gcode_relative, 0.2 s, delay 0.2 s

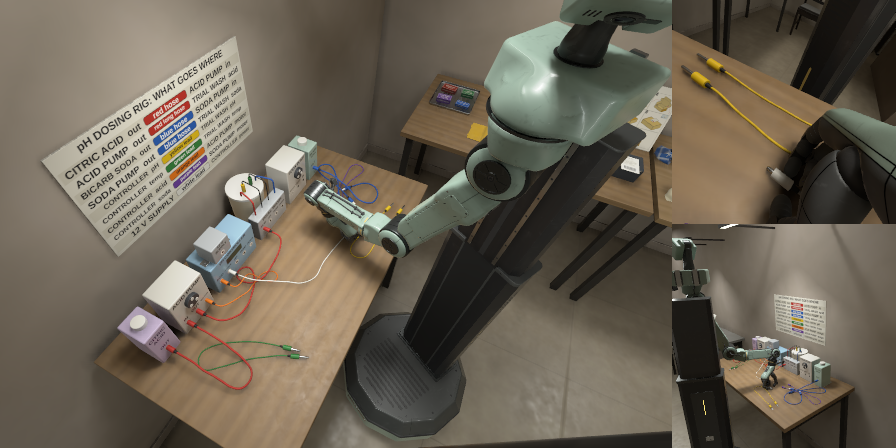R 76 -432 862, -16 -22 -96, -45 88 -12, 12, tips 22 35 129, 23 78 131, 8 53 89, -13 48 80. Base. Camera 629 222 1976, -37 -50 -78, -82 57 3

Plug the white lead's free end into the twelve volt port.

G91 G1 X0.6 Y0.4 Z-0.5 A0.0 B0.0 C0.0 S10.9
M100 (thumb) 0.7 1.1 0.4
M100 (index) 0.1 -1.5 0.3
